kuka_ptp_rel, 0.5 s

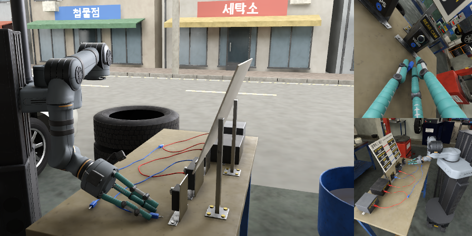R joints 13 98 91 88 -54 -77 113, 317 -496 22, 74 -53 -41, 34 -23 91, 25. Torso joints 855. Base. Camera 154 -1252 461, 29 93 -23, 95 -30 1

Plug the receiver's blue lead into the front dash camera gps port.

PTP_REL {A1 0.04, A2 -0.07, A3 0.08, A4 -0.09, A5 0.01, A6 0.00, A7 0.03}
GRIP(0.3)
